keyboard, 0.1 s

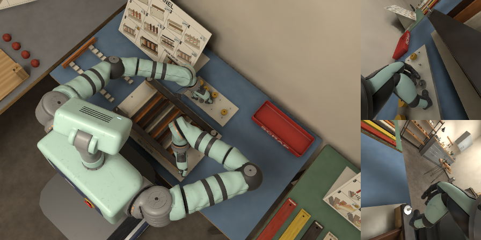R 77 1364 268, 0 100 0, 3 0 -100, 20, tips 14 17 91, 14 62 92, 5 37 62. L 170 1477 589, 0 100 0, -94 0 33, 20, tips 13 -17 91, 14 -61 91, 5 -37 62. Base. Camera 2305, 5 95 32, 100 -5 0

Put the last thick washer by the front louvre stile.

L> x7 thumb 0 -1 0 index 1 1 0
